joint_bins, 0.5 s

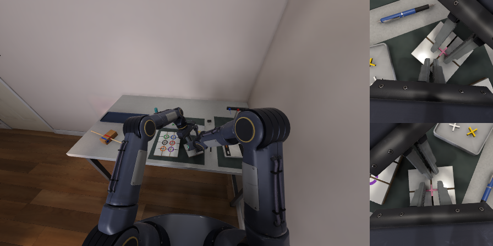R joints -30 47 -15 104 -45 8 38, 542 -23 829, 46 19 -86, 39 -92 0, 24. L joints -12 67 -2 54 11 73 69, 575 -9 828, -25 -43 -86, -87 50 0, 6. Torso joints 462. Camera 56 5 1482, 73 4 -68, 5 -100 0

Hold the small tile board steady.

129 121 131 131 129 133 126 105 128 126 128 125 128 133 129 104 128
